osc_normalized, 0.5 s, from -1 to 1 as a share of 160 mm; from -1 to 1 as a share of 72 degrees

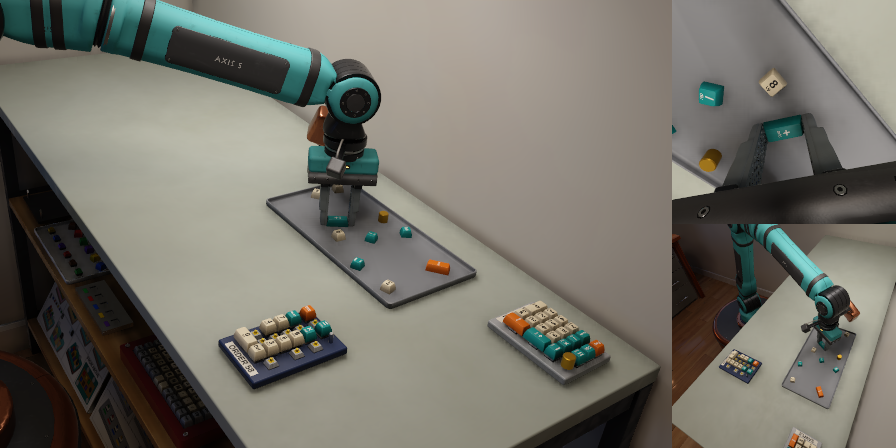R 722 -218 18, 0 0 -100, -91 42 0, 36. Camera 138 -1164 658, 45 73 -51, 87 -48 8

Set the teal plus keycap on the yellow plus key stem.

[-0.045, -0.063, 0.195, 0.001, 0.001, -0.072, 1.00]
